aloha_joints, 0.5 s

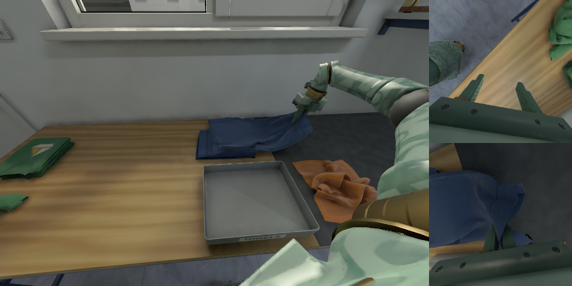R joints 114 78 -110 58 -107 99 -26, 457 -646 123, 12 11 -99, -42 -89 -15, 9. L joints 71 60 -46 120 129 -136 19, 459 309 167, 18 2 -98, 98 13 18, 70. Torso joints 288. Base. Head -30 42. Camera 159 -42 490, 64 -37 -67, -50 -87 0
[1.239, 1.054, -0.811, 2.091, 2.251, -2.382, 0.338, 0.63, 1.986, 1.355, -1.914, 1.010, -1.859, 1.732, -0.452, 0.09, 0.288, 0.000, 0.000, 0.000, -0.522, 0.733]

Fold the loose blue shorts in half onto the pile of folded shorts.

[1.238, 1.055, -0.810, 2.091, 2.250, -2.381, 0.336, 0.63, 2.126, 1.339, -1.879, 1.141, -2.017, 1.900, -0.366, 0.05, 0.288, 0.000, 0.000, 0.000, -0.522, 0.733]
